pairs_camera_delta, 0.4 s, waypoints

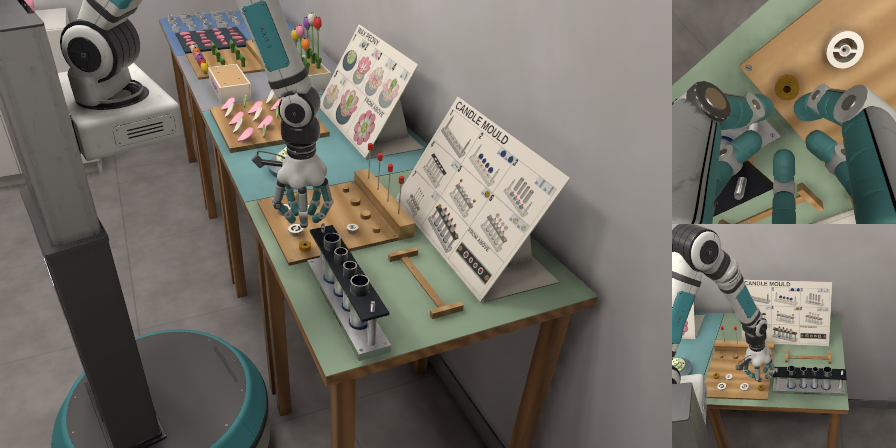R -69 -20 1276, 0 83 56, 94 -20 29, 36, tips 0 -27 146, 24 -8 146, 15 21 146, -15 21 146, -25 -8 147. Camera 799, 0 -83 -56

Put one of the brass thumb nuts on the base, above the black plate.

position x=-1 y=+55 z=+42 rotation rx=+0.5 ry=+0.4 rz=+0.3 grip=+1 thumb thumb_x=+0 thumb_y=+1 thumb_z=+0 index index_x=-1 index_y=+0 index_z=+0 middle middle_x=-1 middle_y=-1 middle_z=+0 ring ring_x=+1 ring_y=-1 ring_z=+0 little little_x=+2 little_y=+1 little_z=+0
